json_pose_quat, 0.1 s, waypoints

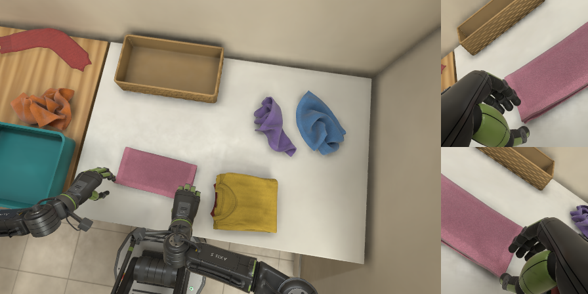R 405 -143 71, 4 13 -99, 100 -2 4, 33, tips 15 23 124, 21 71 125, 4 71 125, -12 71 121, -27 73 109. L 414 109 70, 1 -15 -99, -99 15 -3, 33, tips 15 -23 124, 21 -71 125, 4 -71 126, -12 -71 122, -27 -73 109. Base. Camera 445 -270 897, 19 3 -98, 15 -99 0
{"right": {"position": [0.405, -0.143, 0.071], "rotation": [0.035, -0.711, -0.699, -0.061], "gripper": 0.033, "thumb": [0.015, 0.023, 0.124], "index": [0.021, 0.071, 0.125], "middle": [0.004, 0.071, 0.125], "ring": [-0.012, 0.071, 0.121], "little": [-0.027, 0.073, 0.109]}, "left": {"position": [0.414, 0.109, 0.070], "rotation": [0.045, 0.648, -0.758, 0.058], "gripper": 0.033, "thumb": [0.015, -0.023, 0.124], "index": [0.021, -0.071, 0.125], "middle": [0.004, -0.071, 0.126], "ring": [-0.012, -0.071, 0.122], "little": [-0.027, -0.073, 0.109]}, "base": [0.000, 0.000, 0.000]}

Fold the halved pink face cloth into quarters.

{"right": {"position": [0.405, -0.143, 0.070], "rotation": [0.030, -0.715, -0.696, -0.062], "ring": [-0.013, 0.071, 0.121]}, "left": {"position": [0.415, 0.109, 0.070], "rotation": [0.042, 0.652, -0.754, 0.064], "gripper": 0.032, "middle": [0.004, -0.072, 0.126]}}
